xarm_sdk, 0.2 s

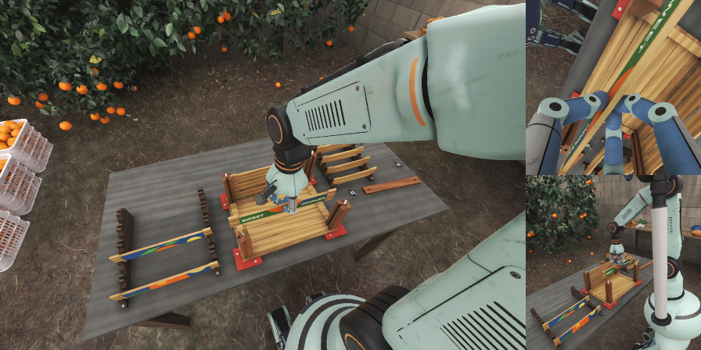R 290 45 243, -6 1 -100, 100 0 -6, 3, tips 0 -13 146, 4 4 145, -7 4 144. Base. Head -18 52. Camera 44 186 721, 59 -20 -79, -32 -95 0
arm.set_servo_cartesian([289.5, 45.3, 242.8, -176.6, -0.6, 90.1])
arm.set_gripper_position(16)
arm.move_thumb(0.0, -13.4, 145.8)
arm.move_index(4.4, 4.4, 145.0)
arm.move_middle(-7.1, 4.5, 144.4)
base.move(0.0, 0.0, 0.0)
head.move(-18.5, 51.9)

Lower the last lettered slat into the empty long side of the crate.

arm.set_servo_cartesian([273.6, 10.4, 241.8, -176.3, 0.0, 90.1])
arm.set_gripper_position(0)
arm.move_thumb(0.0, -1.5, 139.5)
arm.move_index(-8.4, -5.0, 135.3)
arm.move_middle(5.1, -3.1, 136.6)
base.move(-0.1, -0.1, 0.0)
head.move(-18.4, 51.9)
